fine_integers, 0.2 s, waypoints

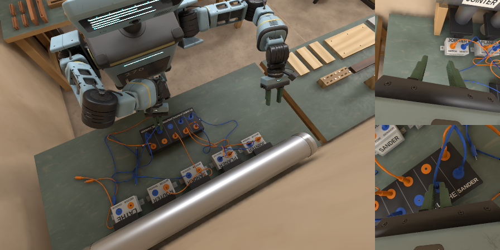R 358 -54 75, 56 -23 -79, -39 -92 -1, 11. L 525 463 200, 61 -11 -79, -18 -98 0, 44. Base. Camera 725 -95 935, -34 19 -92, 45 89 2
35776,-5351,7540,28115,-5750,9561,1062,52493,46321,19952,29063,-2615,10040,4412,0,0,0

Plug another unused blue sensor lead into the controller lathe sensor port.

35805,-5448,7257,28145,-5742,9462,0,52528,46315,19939,29064,-2618,10036,4412,-1,1,0
